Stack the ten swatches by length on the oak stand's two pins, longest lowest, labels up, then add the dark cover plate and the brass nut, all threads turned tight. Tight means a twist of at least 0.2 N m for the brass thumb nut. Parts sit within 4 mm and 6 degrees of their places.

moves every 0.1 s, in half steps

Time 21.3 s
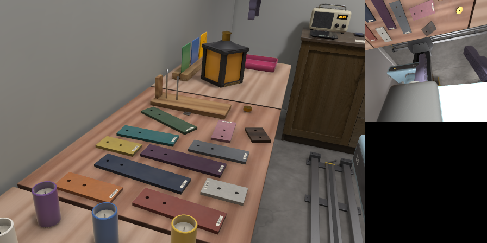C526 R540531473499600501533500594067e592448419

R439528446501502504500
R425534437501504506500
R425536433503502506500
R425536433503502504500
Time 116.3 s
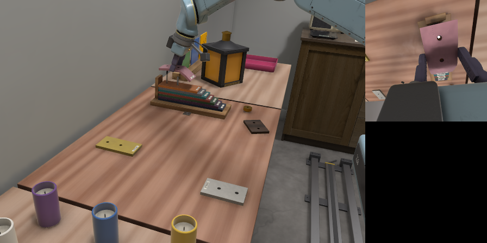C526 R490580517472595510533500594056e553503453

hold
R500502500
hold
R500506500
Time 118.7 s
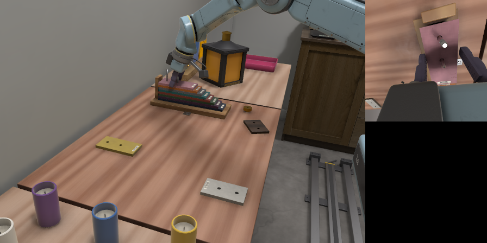C526 R490594517472595510533500594064e552510455

hold
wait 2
R500498498
R499494496
R499478496
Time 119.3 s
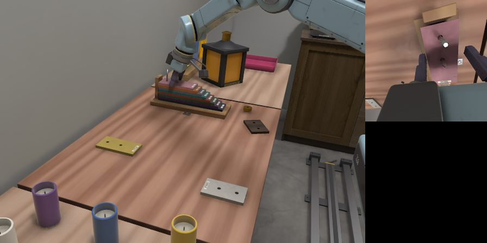C526 R490593516472595510533500594068e552509455

R496462491
R483456464
R468460437e480454449
R458478416e470460438
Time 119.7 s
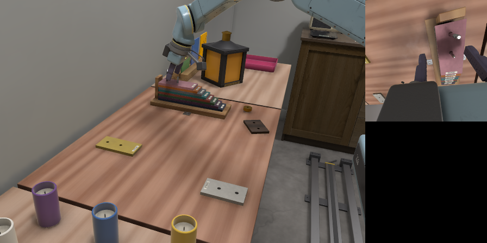C526 R487585509472595510533500594068e550502449

R455498409
R454512407
R454514405
R456514406
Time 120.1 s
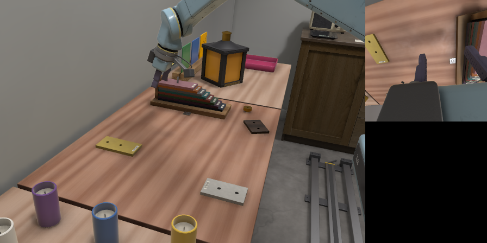C526 R477586489471595510533500594068e543497436

R457514408
R454516407
R454518407
R457520408500502500500
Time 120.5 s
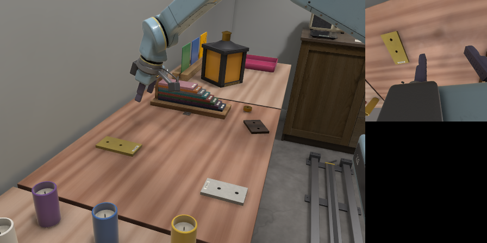C526 R467589468471595510533500594068e537497423

R457524410
R457530408
R458538414
R461548422
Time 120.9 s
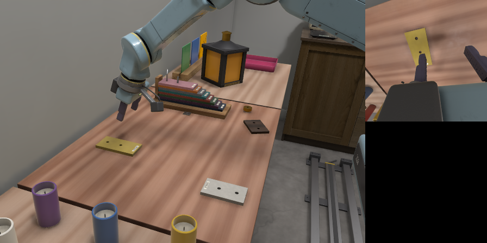C526 R458595449471595511534500594068e531501411

R467558429
R478554455
R490544481
R497526494
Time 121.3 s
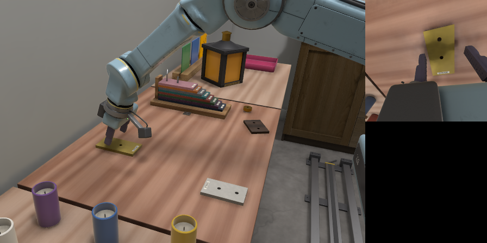C526 R452607439471595511534500594068e526511405

R500508498
hold
hold
hold
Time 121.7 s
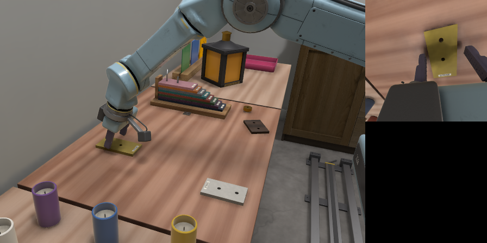C526 R452608438471595511534500594068e526511405

R500504502
R500508502500498500500
R500510502
R502510500
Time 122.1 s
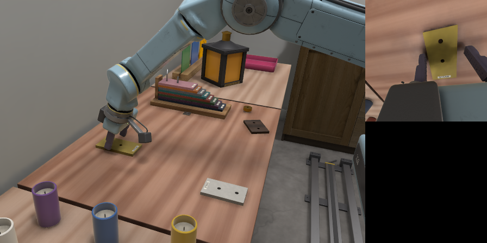C526 R452609439471595510533500594068e526512406

R502512500
R502512502
R501510504
hold
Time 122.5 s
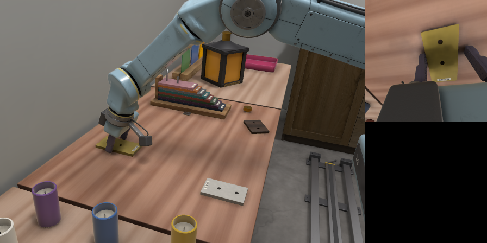C526 R453612439471595510533500594068e526514406

R500502502
hold
R500502500
R500502500500500500485
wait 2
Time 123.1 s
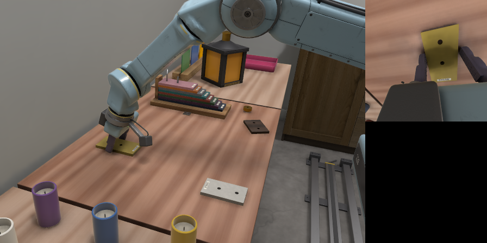C526 R453612439471595511533499594055e525514406

hold
hold
R500502500500500500496
hold
hold
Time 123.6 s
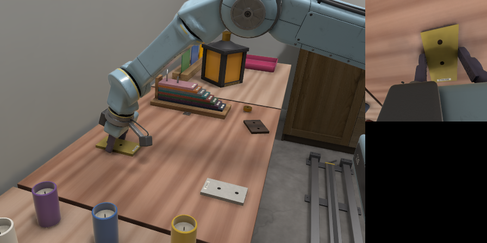C526 R453612439471595511533499594056e526514406

R500484500
R500462500
R498432502e512456488
R501410506e518444487
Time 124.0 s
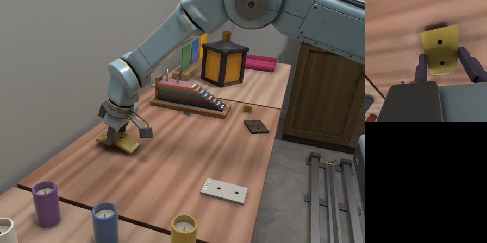C526 R453604440471595511533499594056e527508405

R507400515
R513398528
R521408549
R528426566
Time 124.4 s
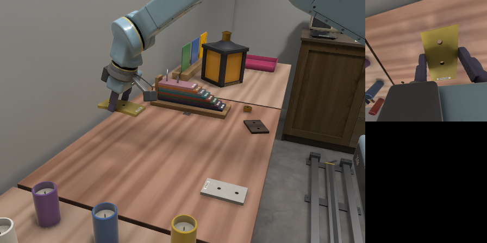C526 R456582446471595511533499594056e533495406

R535450581
R541474592
R547492601
R547498601
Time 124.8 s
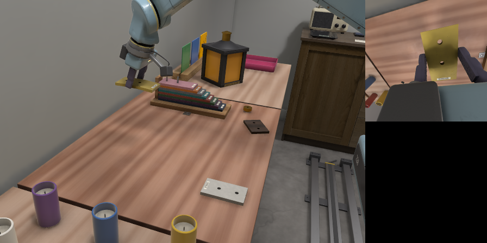C526 R465575465471595511533499594056e539490418

R547500599
R545502600
R545502601
R547502599
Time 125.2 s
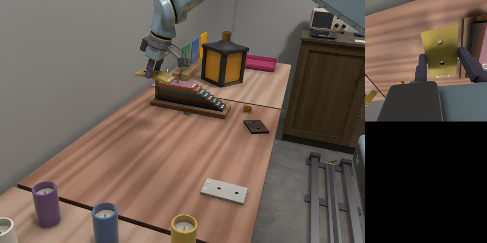C526 R473575484472595511533499594056e544492433

R546502597e523522559
R544502598500500502500e521528557
R544504596e526532562
R541508588e525536556
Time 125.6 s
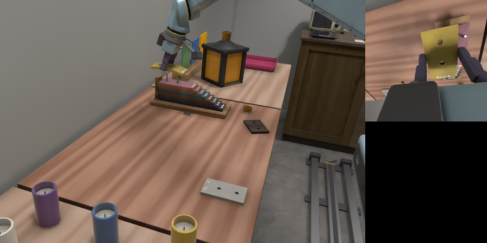C526 R483576506471595511533499594056e550498446

R528516562
R514524534
R506518513
hold
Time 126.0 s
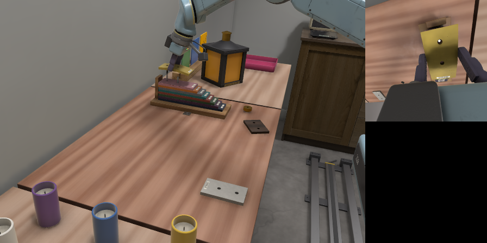C526 R489580517471595511533499594056e552504452

hold
hold
hold
hold
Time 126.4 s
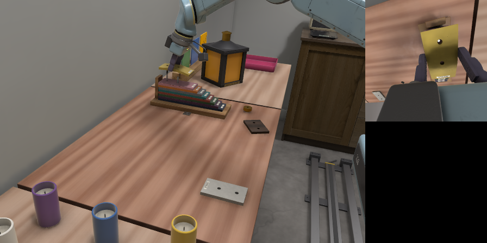C526 R489580517471595511533499594056e552504452

R500502500
R500506500
R500510500
R500512500
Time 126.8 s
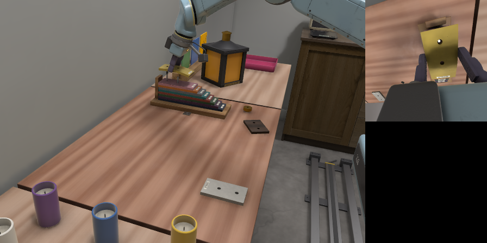C526 R489581517471595511533499594056e552505453

R500512500
R500512500
R500510500
R500508500
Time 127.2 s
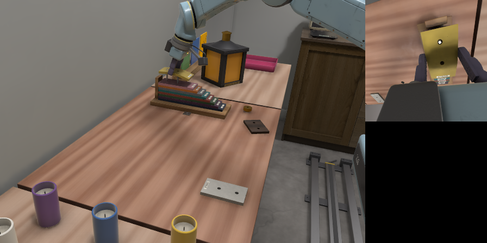C526 R489584517471595511533499594056e552506453

hold
hold
R500502500
R500508500
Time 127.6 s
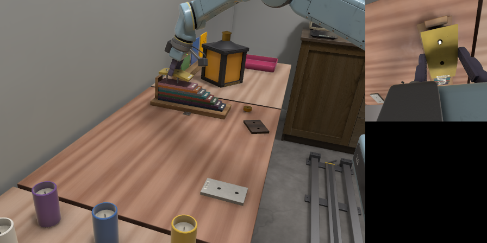C526 R489584517471595511533499594056e551506453

R500516500
R500522500
R500524500
R500524500
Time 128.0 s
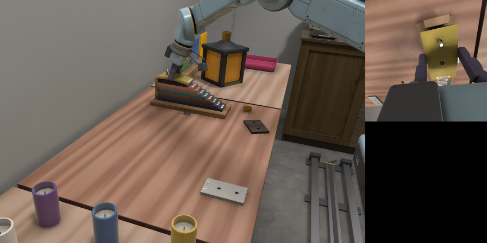C526 R489588517471595511533499594056e551509454

R500524498
R500516500
R500506500
hold
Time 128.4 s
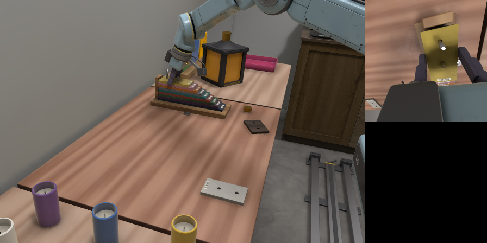C526 R489592517471595511533499594056e551510454

hold
R500500500500500500512
hold
hold
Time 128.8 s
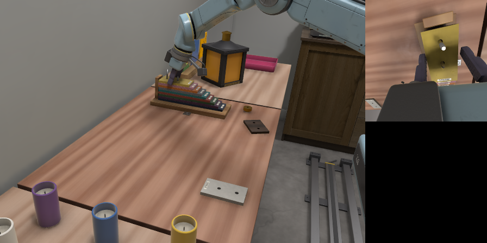C526 R489592517471595511533499594067e551510454

hold
R500498498
R499498496
R499486494500502500500
